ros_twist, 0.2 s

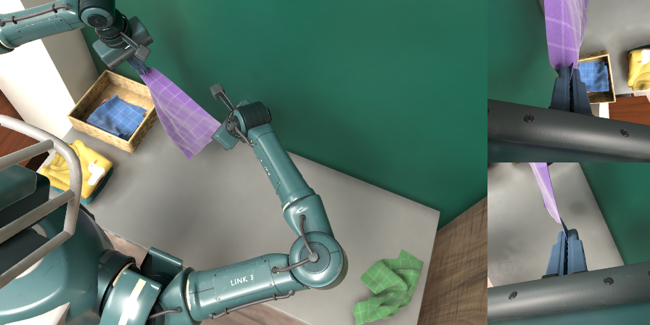R 487 -176 1086, 32 42 -85, 94 -25 23, 2. L 501 48 1185, 22 -11 -97, -82 52 -25, 2. Base. Camera -15 -396 1911, 46 15 -88, 39 -92 5

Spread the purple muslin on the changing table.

right_twist: {linear: {x: 0.054, y: -0.034, z: 0.066}, angular: {x: -0.52, y: 0.08, z: 0.20}}
right_gripper: {position: 0.000}
left_twist: {linear: {x: 0.035, y: 0.007, z: -0.034}, angular: {x: -0.04, y: -0.01, z: 0.07}}
left_gripper: {position: 0.000}
cmd_vel: {linear: {x: 0.000, y: 0.000}, angular: {z: 0.00}}
